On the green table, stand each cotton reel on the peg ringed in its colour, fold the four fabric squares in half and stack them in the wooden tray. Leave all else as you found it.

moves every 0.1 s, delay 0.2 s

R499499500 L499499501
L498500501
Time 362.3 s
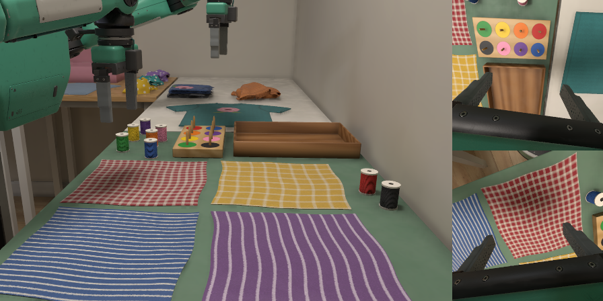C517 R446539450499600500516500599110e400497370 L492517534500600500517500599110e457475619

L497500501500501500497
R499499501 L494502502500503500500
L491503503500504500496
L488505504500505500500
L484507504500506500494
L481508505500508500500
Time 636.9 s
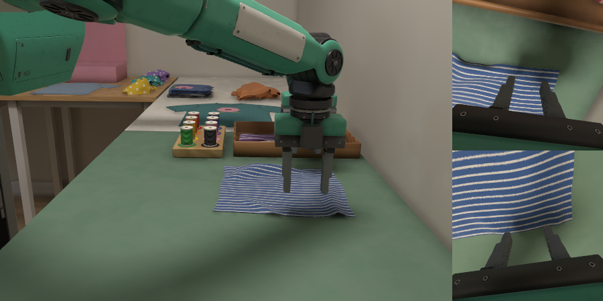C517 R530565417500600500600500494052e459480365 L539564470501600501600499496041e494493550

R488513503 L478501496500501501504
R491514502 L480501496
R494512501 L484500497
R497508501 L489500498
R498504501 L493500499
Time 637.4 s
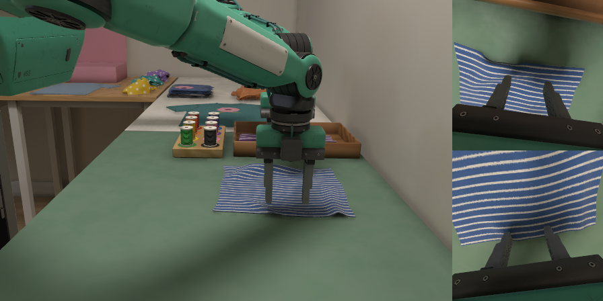C517 R523571418500600500600500494052e457481362 L528564467500600501600500495052e494494553

L496500500
L498499501
R499499501
hold
hold
hold
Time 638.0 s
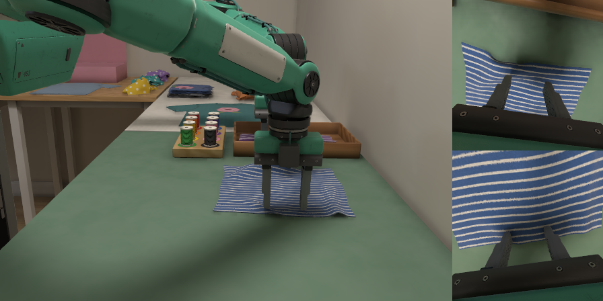C517 R523573418500600500600500494052e457483362 L526564467500600501600500495052e494494554

R499500500
R499503500
R499504500
R499503501
R499502501
R499502501
hold
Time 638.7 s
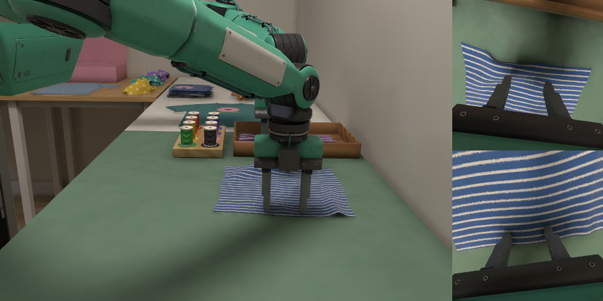C517 R523575418500600500600500494052e457484362 L526564467500600501600500495052e494494554

hold
R499502500
R499502499
R499501497
R499501495
R499502493
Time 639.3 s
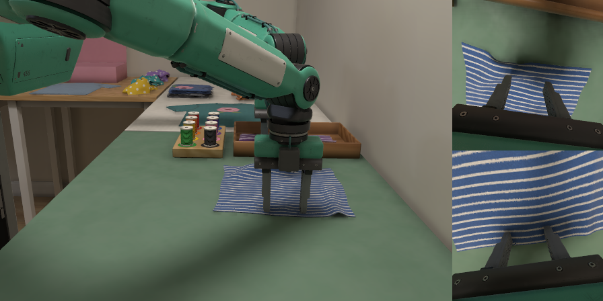C517 R523575418500600500600500494052e457484362 L526564467500600501600500495052e494494554

R499501492
R499501491
R499502492
R499502493
R498501494
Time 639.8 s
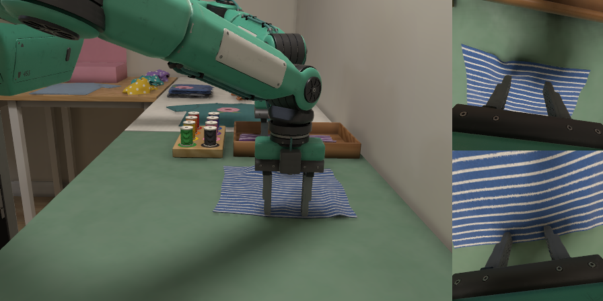C517 R523575415500600500600500494052e456484361 L526564467500600501600500495052e494494554

R498501495
hold
hold
hold
L499502500
L499506499
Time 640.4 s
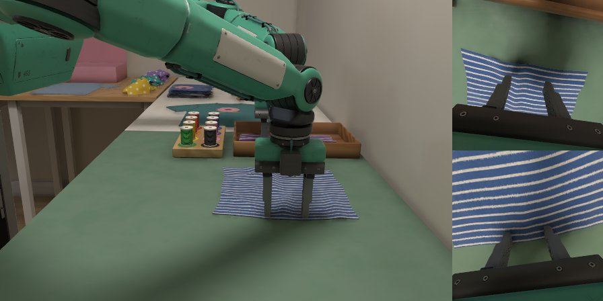C517 R523575414500600500600500494052e455484360 L526564467500600501600500495052e494494554

L499509499
L498511499
L498513499
L499512499e499505497
L499510499e500502495
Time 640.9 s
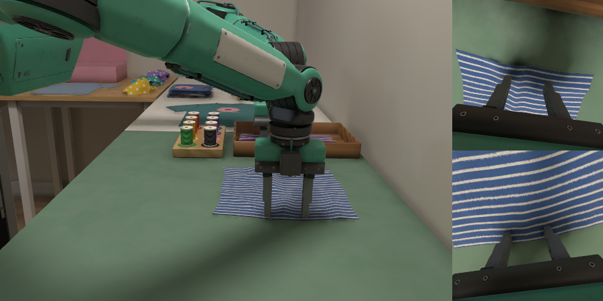C517 R523575414500600500600500494052e455484360 L525569467500600501600500495052e494496553

L499507499e499504497
hold
hold
hold
L499499500
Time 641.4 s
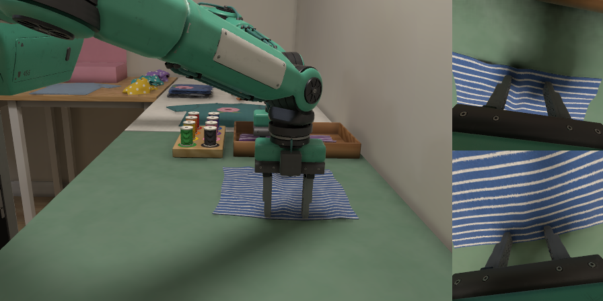C517 R523575414500600500600500494052e455484360 L525573466500600501600500495052e493498552

R499502499 L499500500
L499503500
R499503499 L499506501
L499505501
L499505501
L499504501
L499503501
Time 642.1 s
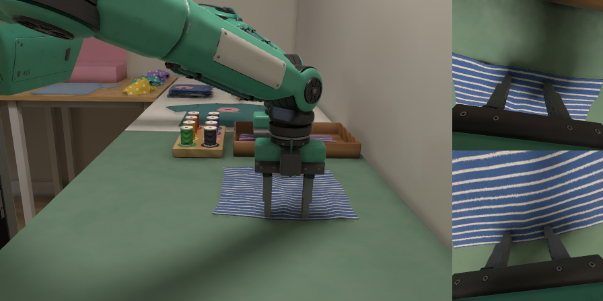C517 R523575414500600500600500494052e455484360 L525574466500600500600500495052e493499551

hold
hold
hold
R499502499499500500493 L499502501500499499494
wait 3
R499503499500500500492 L501502500500500500491
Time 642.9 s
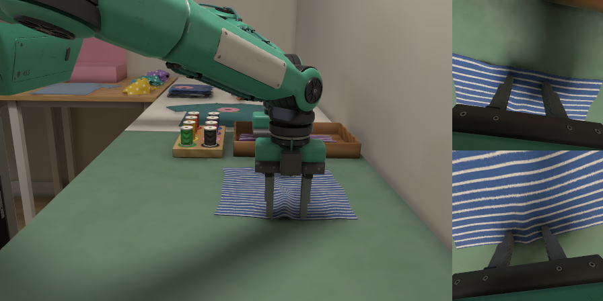C517 R523575414500600500600500494046e455484360 L525574466500600501600500496047e493499552

hold
L500502501
R499502499
R499502499500500500492 L500502501500501499493
R499503499
hold
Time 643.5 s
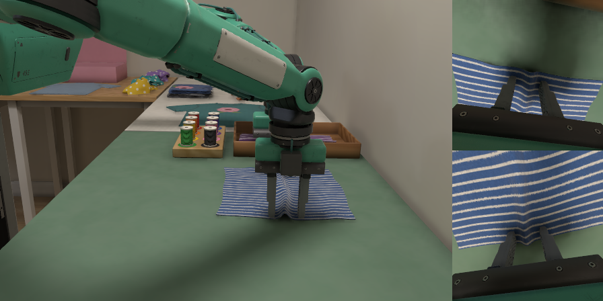C517 R523575413500600500600500494039e455484360 L525574466500600501600500496038e493499551

L500502501500500500497
hold
hold
R499502500499499500490 L500503501500500499494
hold
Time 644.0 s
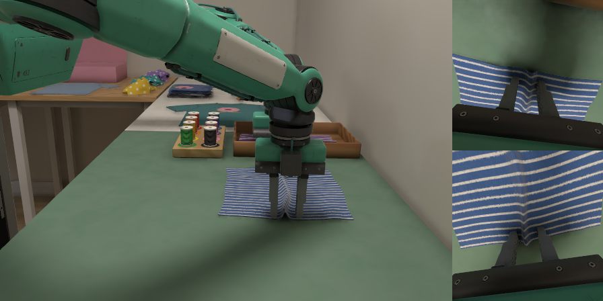C517 R523575413500600500600500494032e455484360 L525574466500600501600500495029e493499551

R499503500500500500500 L500502501
hold
R499503499500500500493 L500502501500500500491
hold
hold
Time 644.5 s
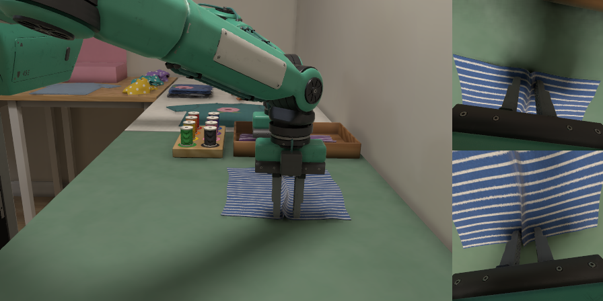C517 R523575413500600500600500494022e455484360 L525574466500600501600500495024e493499551

hold
R498502500500500500493 L501503501500500499494
hold
R499503500499500500497 L500502501500500500497
hold
R499503500500500500500
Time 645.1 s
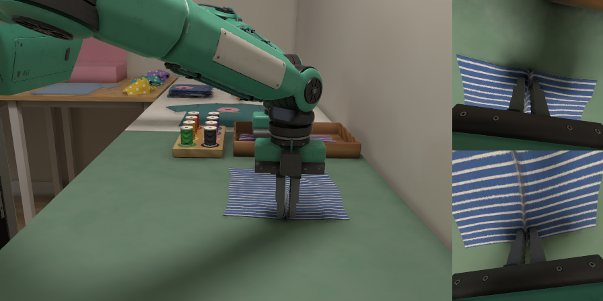C517 R523575413500600500600500494009e455484360 L525574466500600501600500495010e493499551

hold
hold
R499502500
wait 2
R500503500
hold
L500503501
R500502500
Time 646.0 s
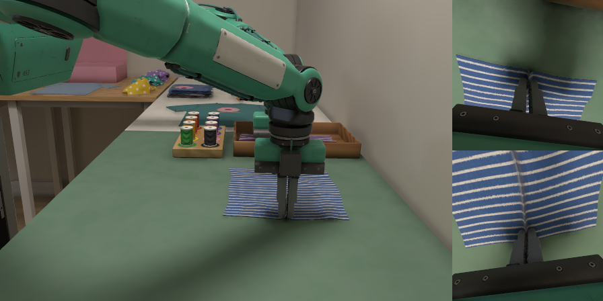C517 R523575413500600500600500494003e455484360 L525574466500600501600500495005e493499551

hold
hold
L500502501
R499503500
hold
R500502500
hold
hold
hold
R499503500 L499503501
hold
L499502501
R500502500
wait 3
L499503501
R499503500
hold
L499502501
R500502500
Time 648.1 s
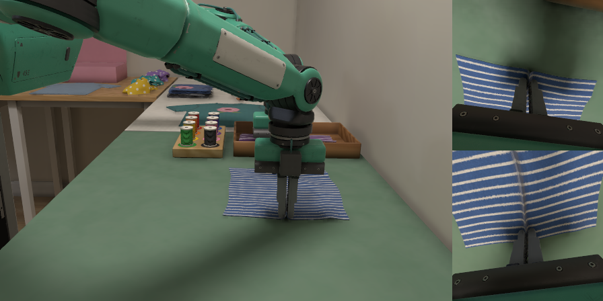C517 R523575413500600500600500494003e455484360 L525574466500600501600500495005e493499551

hold
L499503501
hold
R499503500 L499502501
hold
hold
R499502500 L499503501
hold
hold
R500503500 L499502501
hold
hold
R499502500
L499503501
hold
hold
R500503500 L499502501
hold
hold
R499502500 L499503501
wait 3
R500503500500500500497 L499503501500500500497
hold
L499504501
